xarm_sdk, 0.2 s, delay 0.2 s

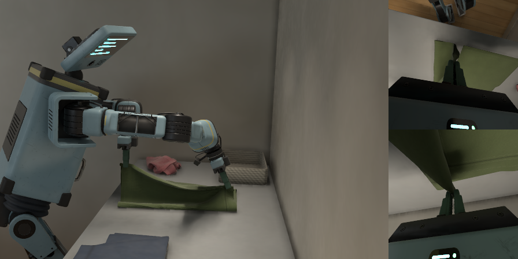R 640 -263 91, 33 -27 -90, 55 83 -5, 6. L 279 -52 159, -3 -4 -100, 52 85 -5, 3. Base. Camera -305 -1832 682, 44 88 -20, 90 -44 3
right.set_servo_cartesian([639.7, -263.5, 90.7, -176.9, 25.0, 148.0])
right.set_gripper_position(50)
left.set_servo_cartesian([279.0, -52.2, 159.4, -177.4, -0.1, 148.6])
left.set_gripper_position(23)
base.move(0.0, 0.0, 0.0)

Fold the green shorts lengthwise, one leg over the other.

right.set_servo_cartesian([639.6, -263.6, 90.9, -176.9, 25.0, 148.0])
left.set_servo_cartesian([278.6, -52.3, 159.6, -177.4, -0.1, 148.6])
left.set_gripper_position(45)
base.move(34.5, 60.3, -2.8)
